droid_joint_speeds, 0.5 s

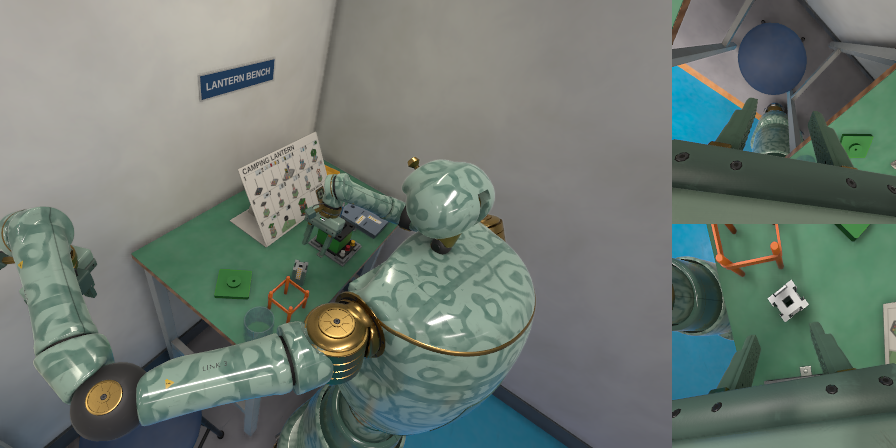R joints 58 22 -54 107 115 -126 6, 421 -42 140, -10 31 -95, 95 31 0, 57. L joints 87 75 -65 80 132 -130 -87, 457 547 254, 0 0 -100, 67 -74 0, 58. Torso joints 325. Base. Camera -75 497 923, 47 -57 -67, -63 -75 20

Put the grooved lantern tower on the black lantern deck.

[-0.02, -0.36, -0.14, -0.40, -0.08, -0.21, -0.65, 0.48, 0.00, 0.00, 0.00, 0.00, 0.00, 0.00, 0.01, 0.47, -0.001, 0.000, 0.000, 0.000]
